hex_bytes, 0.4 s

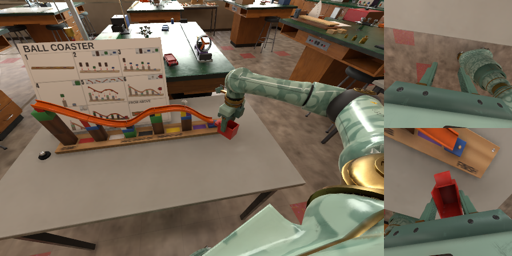R 154 448 443, 0 100 -1, 71 1 71, 49. L -444 370 28, 0 100 1, 100 0 7, 50. Base. Head -29 46. Camera 1331, 0 72 69, 100 0 0

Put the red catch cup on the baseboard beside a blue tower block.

8FA97B7D57F67E3463AB88008008008008008008A9800800800800800
